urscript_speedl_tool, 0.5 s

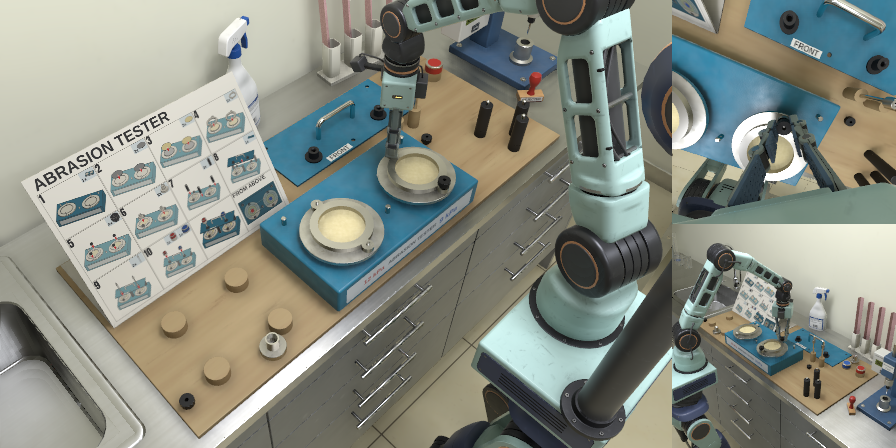R 125 864 945, 0 100 -1, 15 1 99, 22. Base. Camera 1002, 1 76 65, 100 -1 0

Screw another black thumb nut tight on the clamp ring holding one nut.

speedl(in_tool([0.000, 0.001, 0.000, 0.00, 0.00, 2.17]), a=5)
rq_move(226)
set_base([0.000, 0.000, 0.000])
